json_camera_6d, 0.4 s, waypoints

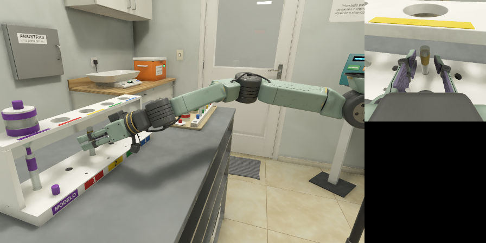R -280 54 653, -90 32 30, 20 -30 93, 42. Base. Camera 343, 2 -95 -32
{"arm": {"position": [-0.280, 0.054, 0.653], "rotation": [-0.386, -0.898, -0.210, 0.200, -0.304, 0.931], "gripper": 0.042}, "base": [0.000, 0.000, 0.000]}

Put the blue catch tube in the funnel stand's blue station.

{"arm": {"position": [-0.248, 0.052, 0.649], "rotation": [-0.378, -0.900, -0.218, 0.201, -0.309, 0.929], "gripper": 0.042}, "base": [0.000, 0.000, 0.000]}
